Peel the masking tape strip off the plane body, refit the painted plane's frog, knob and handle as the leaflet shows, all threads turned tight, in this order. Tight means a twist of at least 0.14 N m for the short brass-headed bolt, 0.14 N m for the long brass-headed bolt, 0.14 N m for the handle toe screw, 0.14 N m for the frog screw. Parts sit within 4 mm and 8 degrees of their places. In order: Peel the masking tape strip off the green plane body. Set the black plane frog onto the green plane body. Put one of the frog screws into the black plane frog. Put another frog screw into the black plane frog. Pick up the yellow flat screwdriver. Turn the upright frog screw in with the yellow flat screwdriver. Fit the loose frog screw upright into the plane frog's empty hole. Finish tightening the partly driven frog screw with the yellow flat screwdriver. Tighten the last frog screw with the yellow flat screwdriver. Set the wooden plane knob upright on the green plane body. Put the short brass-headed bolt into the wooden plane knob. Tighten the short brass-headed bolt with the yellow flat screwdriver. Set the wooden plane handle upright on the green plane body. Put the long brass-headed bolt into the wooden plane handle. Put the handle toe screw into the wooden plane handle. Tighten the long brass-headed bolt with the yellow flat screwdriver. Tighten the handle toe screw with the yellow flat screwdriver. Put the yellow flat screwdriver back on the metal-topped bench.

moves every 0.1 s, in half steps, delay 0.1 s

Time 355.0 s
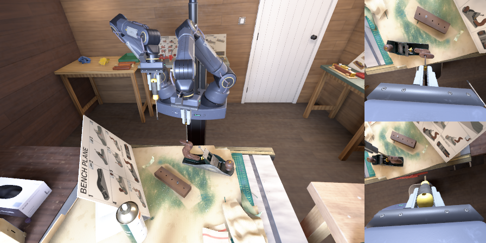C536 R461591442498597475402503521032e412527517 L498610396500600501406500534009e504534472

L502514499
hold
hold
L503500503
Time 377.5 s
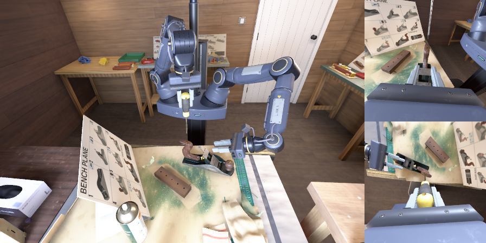C536 R498587394500600500401500486032e487529472 L527634383413538531534500594030e603567424

hold
R497498503
hold
R497498503500494500500
R499502502500462500500
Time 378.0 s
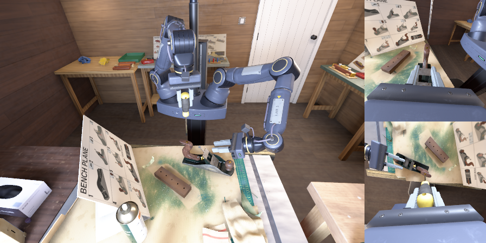C536 R498587394500600500401500486032e487529472 L527634383413538531534500594030e603567424

R499504502500426500500
R499506502500406500500
R499504502500400500500e481498493
R499504502500400500500
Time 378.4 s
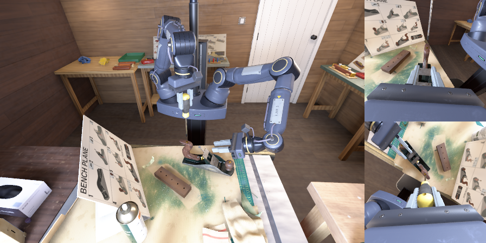C536 R498588394500600500421500439032e484528472 L527634383413538531534500594030e603567424

R499506502500398500500 L499498502
R499506502500400500500
R499506502500402500500
R501502504499434498500
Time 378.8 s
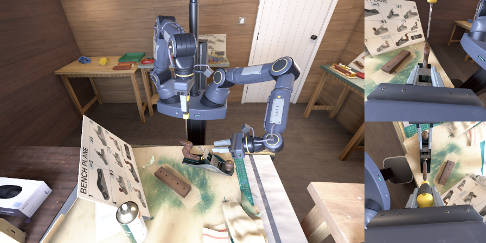C536 R498590394499600500482500402032e479527470 L527634383413538531534500594030e603567424

R499500502499474498500e501500498
hold
hold
R499502504500460500500
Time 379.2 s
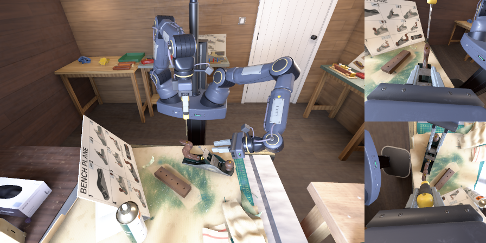C536 R498590394500600500502500400032e478527470 L527634383413538531534500594030e603567424

R499504504500420500500
R499504504500398500500
R499504502498398501500
R499504504498400501500
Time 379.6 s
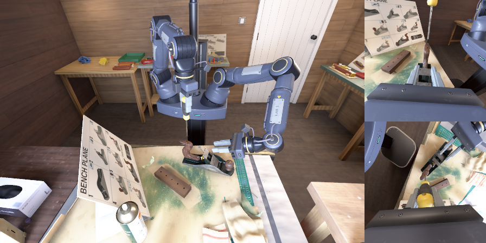C536 R498591394500600500554500416032e474527469 L527634383413538531534500594030e603567424

R499506504500400500500e483502492
R499506504500400500500
R499506502499406498500
R499502502499438498500
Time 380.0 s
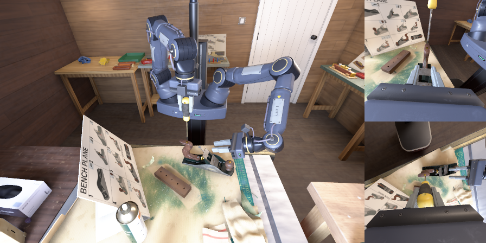C536 R499593394500600500596500471032e470526468 L527634383413538531534500594030e603567424

hold
R499498504500496500500
hold
hold
R495504506
